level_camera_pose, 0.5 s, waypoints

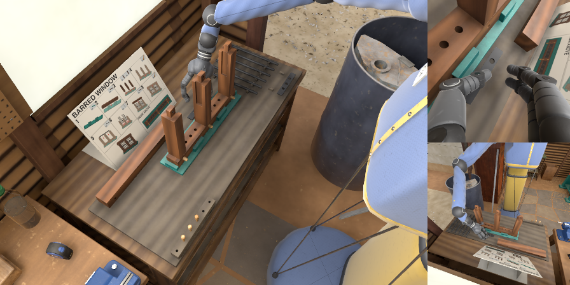R -87 1174 1020, -26 82 -51, -96 -27 6, 30, tips 0 -27 176, 15 26 178, -15 25 178. Base. Camera 1239, 0 83 56, 100 0 0
R478793505474582449404473506030t500500500i500500500m500500500 B500500500

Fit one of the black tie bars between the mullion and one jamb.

R478796503474582449404473506030m500501499
